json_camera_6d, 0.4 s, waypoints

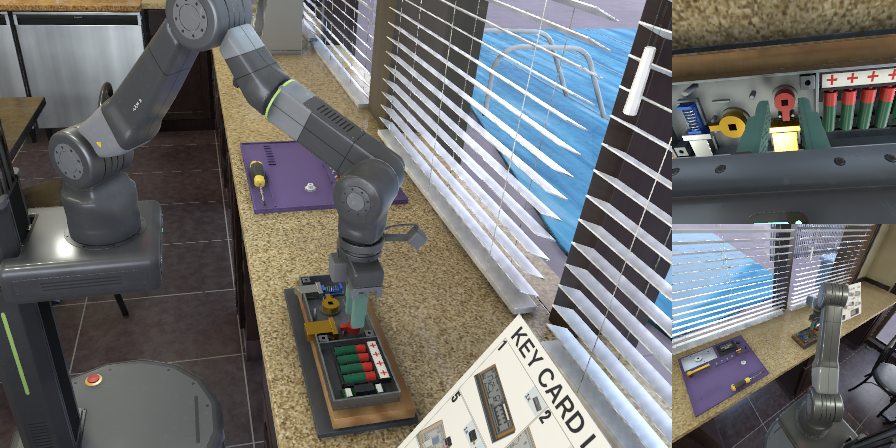R 31 146 937, -5 86 51, 22 51 -83, 26. Base. Camera 1544, 5 -86 -51
{"arm": {"position": [0.031, 0.146, 0.937], "rotation": [0.975, -0.068, 0.211, 0.216, 0.508, -0.834], "gripper": 0.026}, "base": [0.000, 0.000, 0.000]}

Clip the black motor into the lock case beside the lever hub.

{"arm": {"position": [0.048, 0.077, 1.037], "rotation": [0.763, -0.292, 0.576, 0.644, 0.418, -0.641], "gripper": 0.038}, "base": [0.000, 0.000, 0.000]}
